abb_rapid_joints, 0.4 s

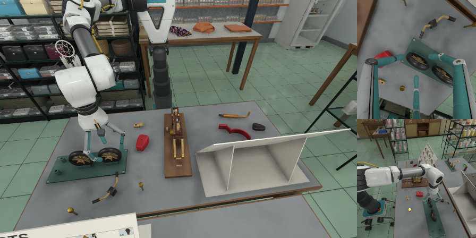R joints 96 18 -123 47 115 -71 114, 756 -245 897, 0 0 -100, 0 -100 0, 78, tips 0 -46 200, 39 23 199, -39 22 199. Torso joints 391. Base. Camera 1153 -29 1411, -71 10 -69, 14 99 0
MoveAbsJ [95.9,17.5,-122.9,47.3,115.2,-70.7,114.0], vmax, fine, tool0;
g_MoveTo 77.8;
Set_thumb [0.0,-45.6,199.8];
Set_index [39.1,22.7,199.4];
Set_middle [-39.4,22.1,199.3];
Set_torso [391.2];
Set_base [0.0,0.0,0.0];

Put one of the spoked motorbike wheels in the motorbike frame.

MoveAbsJ [96.0,17.5,-122.9,47.4,115.2,-70.7,114.1], vmax, fine, tool0;
g_MoveTo 68.0;
Set_thumb [0.0,-44.9,199.0];
Set_index [29.1,16.7,199.4];
Set_middle [-29.4,17.1,199.3];
